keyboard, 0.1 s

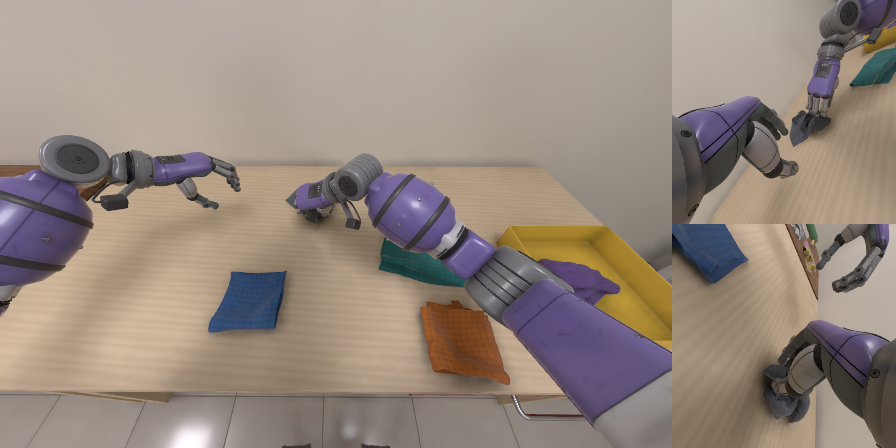R -54 428 427, 5 89 45, -99 -1 12, 26, tips 15 27 124, 21 68 125, 4 68 125, -12 69 121. L -255 335 390, 25 94 23, -69 34 -64, 45, tips 15 -17 124, 21 -77 125, 4 -77 125, -13 -78 122. Base. Head 0 48. Camera 1291, 0 74 67, 100 0 0

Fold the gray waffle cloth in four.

R> d1 f5 w3 q1 l1 thumb 0 -2 0 L> a1 f1 s1 x1
